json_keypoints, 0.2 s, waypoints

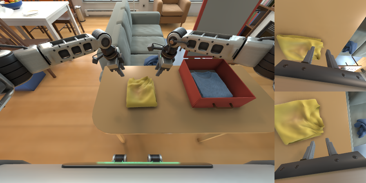R 542 -117 116, 15 19 -97, 99 0 15, 36. L 540 86 116, 15 -26 -95, 99 0 16, 38. Base. Head 0 54. Camera 113 0 514, 58 0 -81, 0 -100 0
{"right": {"points": [524.7, -139.1, 233.0, 514.6, -116.6, 112.3, 570.1, -116.8, 120.6]}, "left": {"points": [521.8, 117.9, 230.5, 569.1, 86.5, 120.8, 511.5, 86.2, 111.6]}, "base": [0.0, 0.0, 0.000], "head": [0.001, 0.950]}

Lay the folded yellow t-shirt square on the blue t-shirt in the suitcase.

{"right": {"points": [501.5, -155.4, 250.4, 483.1, -130.8, 130.6, 542.9, -131.1, 136.4]}, "left": {"points": [500.4, 133.8, 247.4, 541.9, 102.4, 135.4, 483.9, 102.2, 129.2]}, "base": [-0.1, 0.0, 0.000]}
